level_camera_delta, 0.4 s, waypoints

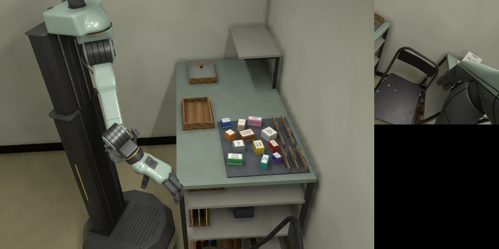R -137 901 800, 0 100 0, 95 0 -32, 115, tips 19 -13 148, 27 125 149, 5 126 150, -16 126 145. Base. Camera 1178, -3 61 79, 100 5 0

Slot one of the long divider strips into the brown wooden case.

R500500500500500500500 B518502604
